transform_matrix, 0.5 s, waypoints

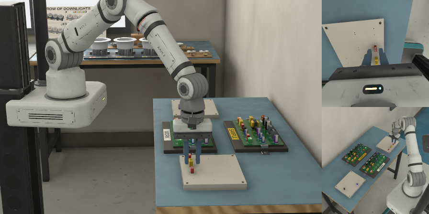R 561 -391 61, 1 -1 -100, -99 -16 0, 22. Base. Camera 670 -1866 680, -13 95 -29, 99 13 -1
matrix: 0.161 -0.987 0.005 0.561 -0.987 -0.161 -0.005 -0.391 0.006 -0.004 -1.000 0.061; gripper: 0.022
base: 0.000 0.000 0.000

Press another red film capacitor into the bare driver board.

matrix: 0.161 -0.987 0.006 0.561 -0.987 -0.161 -0.006 -0.391 0.006 -0.005 -1.000 0.033
